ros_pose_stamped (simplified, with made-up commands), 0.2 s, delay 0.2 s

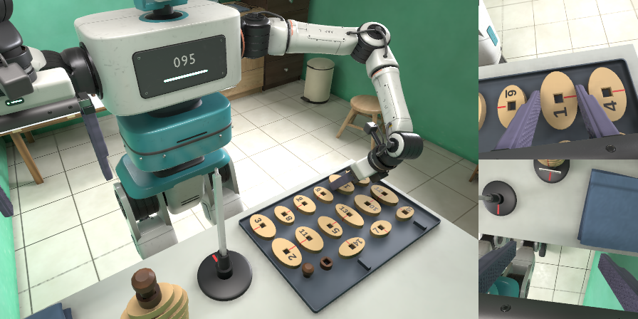R 300 -290 357, 0 0 -100, 0 -100 0, 128. L 300 398 28, -56 1 -83, 1 100 0, 54. Base. Camera 750 -251 672, -68 42 -60, 54 84 -2
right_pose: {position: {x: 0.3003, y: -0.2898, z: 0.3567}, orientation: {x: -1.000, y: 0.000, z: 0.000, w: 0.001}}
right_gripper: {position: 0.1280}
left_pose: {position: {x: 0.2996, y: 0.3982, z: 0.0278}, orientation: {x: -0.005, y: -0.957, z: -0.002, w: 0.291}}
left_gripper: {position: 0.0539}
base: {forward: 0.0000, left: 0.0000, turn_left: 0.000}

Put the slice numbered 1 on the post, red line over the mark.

right_pose: {position: {x: 0.3000, y: -0.2901, z: 0.3565}, orientation: {x: -1.000, y: 0.000, z: 0.000, w: 0.001}}
left_pose: {position: {x: 0.3027, y: 0.3596, z: 0.0876}, orientation: {x: 0.062, y: -0.954, z: 0.020, w: 0.291}}
left_gripper: {position: 0.0442}
base: {forward: -0.0001, left: 0.0000, turn_left: 0.000}
